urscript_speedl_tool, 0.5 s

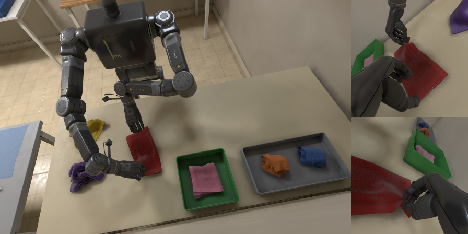R -268 858 195, 9 100 0, 100 -9 0, 0, tips 18 44 122, 24 58 126, 5 57 125, -12 52 122, -28 54 109. L -303 822 423, 2 100 -5, -23 5 97, 45, tips 15 -17 124, 21 -77 126, 4 -77 125, -12 -78 122, -28 -80 109. Base. Camera 910, -9 87 49, 99 10 0

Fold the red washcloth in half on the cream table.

speedl(in_tool([-0.007, -0.037, 0.040, 0.07, 0.00, 0.01]), a=5) # right
rq_move(255) # right
set_thumb([0.000, 0.000, 0.000]) # right
set_index([0.000, 0.000, 0.000]) # right
set_middle([0.000, 0.000, 0.000]) # right
set_ring([0.000, 0.000, 0.000]) # right
set_little([0.000, 0.000, 0.000]) # right
speedl(in_tool([0.000, 0.000, 0.000, 0.00, 0.00, 0.00]), a=5) # left
rq_move(134) # left
set_thumb([0.000, 0.000, 0.000]) # left
set_index([0.000, 0.000, 0.000]) # left
set_middle([0.000, 0.000, 0.000]) # left
set_ring([0.000, 0.000, 0.000]) # left
set_little([0.000, 0.000, 0.000]) # left
set_base([0.000, 0.000, 0.000])
